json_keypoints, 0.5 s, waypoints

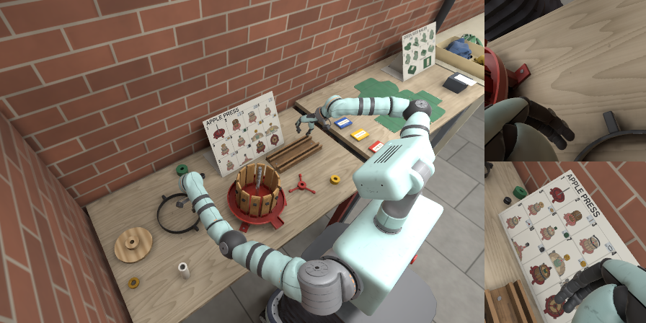R 531 -314 241, 0 0 -100, 95 30 0, 25, tips 13 21 105, 18 58 106, 4 59 105. L 608 245 58, 34 22 -91, 77 49 41, 30, tips 12 -18 104, 18 -61 105, 4 -61 106. Base. Camera 79 527 1092, 46 -46 -76, -68 -73 3
{"right": {"points": [531.3, -315.0, 361.1, 509.4, -321.2, 241.1, 552.4, -307.5, 241.0], "thumb": [12.6, 20.7, 104.7], "index": [18.2, 58.4, 105.8], "middle": [3.7, 58.6, 105.3]}, "left": {"points": [566.4, 219.4, 167.5, 626.9, 257.5, 68.0, 588.4, 233.0, 47.7], "thumb": [12.2, -18.2, 104.3], "index": [17.7, -60.6, 105.1], "middle": [3.5, -61.0, 105.6]}, "base": [0.0, 0.0, 0.000]}

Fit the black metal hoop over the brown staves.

{"right": {"points": [531.3, -314.8, 361.1, 509.1, -321.2, 241.2, 552.7, -307.3, 241.1], "thumb": [12.8, 19.9, 104.7], "index": [18.2, 59.1, 105.7]}, "left": {"points": [566.5, 216.3, 137.0, 623.7, 253.3, 36.1, 591.6, 233.0, 19.0], "thumb": [13.2, -25.2, 103.3], "index": [17.7, -56.6, 104.1], "middle": [3.6, -58.0, 104.6]}}
